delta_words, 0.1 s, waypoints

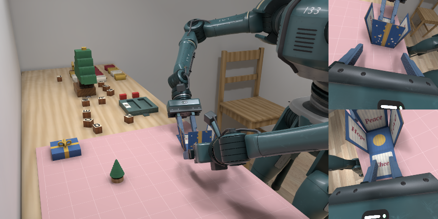R 82 441 894, 14 68 -72, -98 0 -19, 31. L 117 424 739, -17 53 83, 98 0 20, 101. Base. Camera 462, 0 37 93, 100 0 0

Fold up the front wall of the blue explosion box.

R right 1 down 3 away 1 ccw 1 L right 0 tipaway 0 open 9 B500500500
